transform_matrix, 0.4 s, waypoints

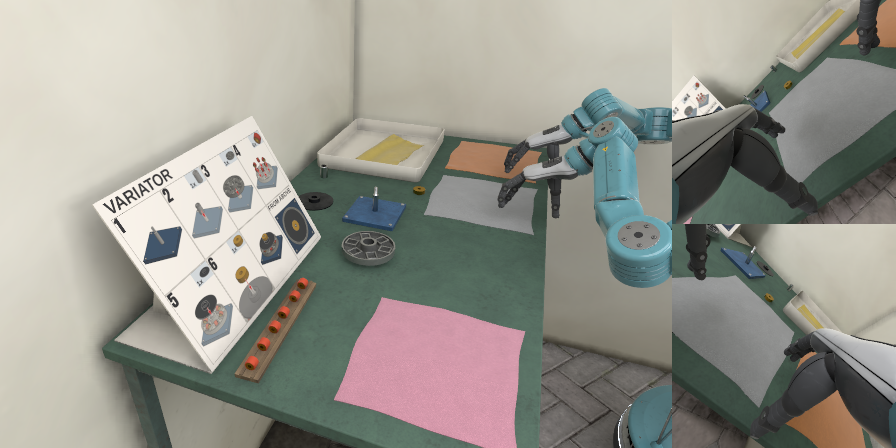R 615 -119 48, 10 2 -100, 98 15 10, 96, tips 15 -12 123, 21 106 124, 4 106 125. L 584 78 48, 10 1 -99, -98 -16 -10, 96, tips 15 12 123, 21 -102 126, 4 -106 126. Base. Camera 489 1132 565, 43 -75 -50, -87 -50 0
right matrix: -0.150 0.984 0.095 0.615 0.989 0.149 0.015 -0.119 0.001 0.096 -0.995 0.048; gripper: 0.096; thumb: 0.015 -0.012 0.123; index: 0.021 0.106 0.124; middle: 0.004 0.106 0.125
left matrix: 0.156 -0.983 0.101 0.584 -0.988 -0.155 0.015 0.078 0.001 -0.102 -0.995 0.048; gripper: 0.096; thumb: 0.015 0.012 0.123; index: 0.021 -0.102 0.126; middle: 0.004 -0.106 0.126
base: 0.000 0.000 0.000

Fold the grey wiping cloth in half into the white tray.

right matrix: -0.141 0.989 0.055 0.594 0.990 0.141 0.007 -0.107 0.000 0.055 -0.998 0.034; index: 0.021 0.106 0.125
left matrix: 0.141 -0.988 0.057 0.565 -0.990 -0.141 0.004 0.091 0.004 -0.057 -0.998 0.035; thumb: 0.015 0.013 0.123; index: 0.021 -0.106 0.124
